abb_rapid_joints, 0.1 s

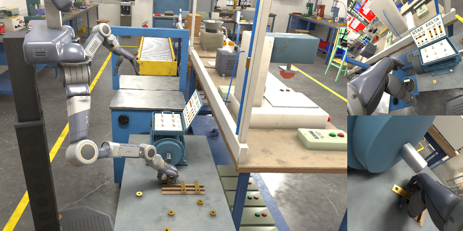R joints 88 35 -113 80 16 -34 29, 454 -290 735, 0 1 -100, 100 -3 0, 7, tips 18 31 106, 18 62 107, 7 44 67, -10 40 59, -21 40 54. L joints -88 81 51 130 -85 -96 -36, 351 88 1182, 0 0 -100, -100 0 0, 96, tips 15 12 123, 21 -106 124, 4 -106 125, -13 -107 122, -28 -104 102. Torso joints 660. Base. Camera 10 -1350 1631, 36 83 -42, 93 -37 5
T_ROB_R: MoveAbsJ [88.0,34.8,-113.1,79.7,16.2,-34.1,29.2], vmax, fine, tool0;
T_ROB_R: g_MoveTo 6.7;
T_ROB_R: Set_thumb [17.9,31.4,105.9];
T_ROB_R: Set_index [18.4,62.1,107.1];
T_ROB_R: Set_middle [6.6,44.2,66.6];
T_ROB_R: Set_ring [-9.9,40.1,59.3];
T_ROB_R: Set_little [-21.0,39.8,53.6];
T_ROB_L: MoveAbsJ [-88.5,81.4,51.0,129.9,-85.1,-96.2,-35.5], vmax, fine, tool0;
T_ROB_L: g_MoveTo 96.0;
T_ROB_L: Set_thumb [15.0,12.0,123.1];
T_ROB_L: Set_index [21.1,-105.6,124.2];
T_ROB_L: Set_middle [4.0,-106.2,125.3];
T_ROB_L: Set_ring [-12.6,-106.9,121.5];
T_ROB_L: Set_little [-28.2,-104.3,102.2];
Set_torso [660.0];
Set_base [0.0,0.0,0.0];

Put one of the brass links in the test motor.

T_ROB_R: MoveAbsJ [88.5,35.4,-113.2,81.6,16.6,-35.6,29.2], vmax, fine, tool0;
T_ROB_R: g_MoveTo 2.9;
T_ROB_R: Set_thumb [17.4,33.9,104.8];
T_ROB_R: Set_index [19.0,58.0,105.8];
T_ROB_R: Set_middle [6.6,44.1,66.4];
T_ROB_R: Set_ring [-10.3,41.0,58.8];
T_ROB_R: Set_little [-20.6,40.8,52.7];
T_ROB_L: MoveAbsJ [-88.5,81.4,50.9,129.9,-85.2,-96.2,-35.6], vmax, fine, tool0;
Set_base [0.1,-0.1,0.0];
